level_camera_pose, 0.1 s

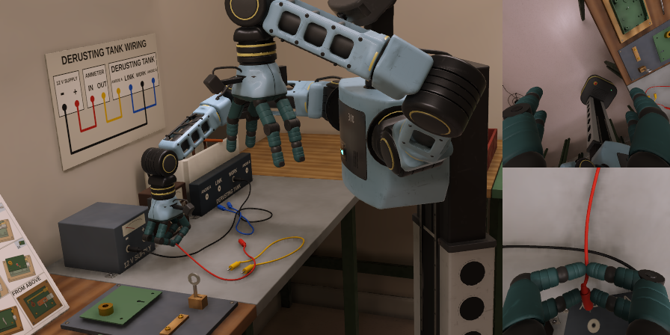R -250 629 1551, 0 100 0, -59 0 -81, 0, tips 19 -7 109, 19 7 108, -19 11 108, -19 -13 108. L 0 256 1010, 0 100 0, -55 0 83, 112, tips 19 66 131, 19 -66 131, -19 -66 131, -19 66 131. Base. Camera 664, -2 27 96, 100 7 0
R438657638500600500441500419000t500500500i500500500m500500500r500500500 L500564502500600500445500583112t500500500i500500500m500500500r500500500 B500500500

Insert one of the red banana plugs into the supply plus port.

R437657638499600500442500419000t500504497i500494496m500495497r500506497
